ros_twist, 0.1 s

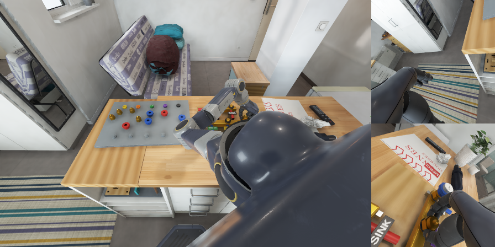R 245 -678 990, 1 0 -100, -72 -69 0, 23, tips 15 27 124, 24 64 125, 6 66 125, -10 42 56, -22 42 51. L 422 329 1065, 0 0 -100, -100 0 0, 96, tips 15 12 123, 21 -106 124, 4 -106 125, -13 -107 122, -28 -104 102. Base. Head -45 48. Camera 89 -57 1551, 47 -47 -74, -71 -71 0

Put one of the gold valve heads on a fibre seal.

right_twist: {linear: {x: 0.000, y: 0.000, z: 0.000}, angular: {x: 0.00, y: 0.00, z: 0.22}}
right_gripper: {position: 0.008}
right_thumb: {thumb_x: -0.012, thumb_y: -0.081, thumb_z: 0.022}
right_index: {index_x: 0.007, index_y: 0.045, index_z: 0.018}
right_middle: {middle_x: 0.002, middle_y: 0.043, middle_z: 0.020}
right_ring: {ring_x: 0.000, ring_y: 0.000, ring_z: 0.000}
right_little: {little_x: 0.000, little_y: 0.000, little_z: 0.000}
left_twist: {linear: {x: 0.000, y: 0.000, z: 0.000}, angular: {x: 0.00, y: 0.00, z: 0.00}}
left_gripper: {position: 0.096}
left_thumb: {thumb_x: 0.000, thumb_y: 0.000, thumb_z: 0.000}
left_index: {index_x: 0.000, index_y: 0.000, index_z: 0.000}
left_middle: {middle_x: 0.000, middle_y: 0.000, middle_z: 0.000}
left_ring: {ring_x: 0.000, ring_y: 0.000, ring_z: 0.000}
left_little: {little_x: 0.000, little_y: 0.000, little_z: 0.000}
cmd_vel: {linear: {x: 0.000, y: 0.000}, angular: {z: 0.00}}
head: {pan: 0.00, tilt: 0.00}
